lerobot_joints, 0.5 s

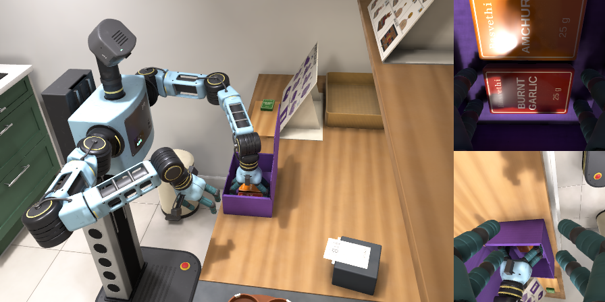R joints 73 92 -58 130 -72 75 52, 393 -261 1028, 25 38 -89, -96 25 -16, 56, tips 18 -36 131, 19 36 131, -19 37 131, -19 -36 131. L joints 92 -1 -102 66 -83 79 67, 493 -59 882, 0 0 -100, 100 1 0, 102, tips 19 58 131, 19 -59 131, -19 -59 131, -19 57 132. Torso joints 663. Base. Camera 673 -1121 1838, -19 80 -58, 98 19 -6
{"right_j1.pos": 73.4, "right_j2.pos": 91.9, "right_j3.pos": -58.2, "right_j4.pos": 130.3, "right_j5.pos": -71.7, "right_j6.pos": 75.3, "right_j7.pos": 51.5, "right_grip.pos": 50, "right_thumb_x.pos": 18.5, "right_thumb_y.pos": -36.2, "right_thumb_z.pos": 131.1, "right_index_x.pos": 18.6, "right_index_y.pos": 35.9, "right_index_z.pos": 130.8, "right_middle_x.pos": -18.6, "right_middle_y.pos": 36.9, "right_middle_z.pos": 130.8, "right_ring_x.pos": -18.6, "right_ring_y.pos": -36.2, "right_ring_z.pos": 131.1, "left_j1.pos": 91.9, "left_j2.pos": -0.6, "left_j3.pos": -102.2, "left_j4.pos": 66.3, "left_j5.pos": -83.1, "left_j6.pos": 79.5, "left_j7.pos": 66.7, "left_grip.pos": 91, "left_thumb_x.pos": 18.7, "left_thumb_y.pos": 58.5, "left_thumb_z.pos": 131.0, "left_index_x.pos": 18.6, "left_index_y.pos": -59.3, "left_index_z.pos": 131.1, "left_middle_x.pos": -18.6, "left_middle_y.pos": -59.0, "left_middle_z.pos": 131.1, "left_ring_x.pos": -18.6, "left_ring_y.pos": 57.3, "left_ring_z.pos": 131.5, "t1.pos": 662.8, "forward.pos": 0.0, "left.pos": 0.0, "turn_left.pos": 0.0}

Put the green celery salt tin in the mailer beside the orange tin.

{"right_j1.pos": 73.4, "right_j2.pos": 91.9, "right_j3.pos": -58.2, "right_j4.pos": 130.3, "right_j5.pos": -71.6, "right_j6.pos": 75.3, "right_j7.pos": 51.5, "right_grip.pos": 51, "right_thumb_x.pos": 18.5, "right_thumb_y.pos": -37.1, "right_thumb_z.pos": 130.6, "right_index_x.pos": 18.6, "right_index_y.pos": 36.1, "right_index_z.pos": 130.9, "right_middle_x.pos": -18.6, "right_middle_y.pos": 37.8, "right_middle_z.pos": 130.5, "right_ring_x.pos": -18.6, "right_ring_y.pos": -37.1, "right_ring_z.pos": 131.0, "left_j1.pos": 96.0, "left_j2.pos": 0.2, "left_j3.pos": -99.4, "left_j4.pos": 67.3, "left_j5.pos": -80.6, "left_j6.pos": 83.6, "left_j7.pos": 66.8, "left_grip.pos": 90, "left_thumb_x.pos": 18.7, "left_thumb_y.pos": 58.4, "left_thumb_z.pos": 131.1, "left_index_x.pos": 18.6, "left_index_y.pos": -58.2, "left_index_z.pos": 131.2, "left_middle_x.pos": -18.6, "left_middle_y.pos": -58.8, "left_middle_z.pos": 131.2, "left_ring_x.pos": -18.6, "left_ring_y.pos": 58.8, "left_ring_z.pos": 131.4, "t1.pos": 662.9, "forward.pos": 0.1, "left.pos": 0.0, "turn_left.pos": 0.0}
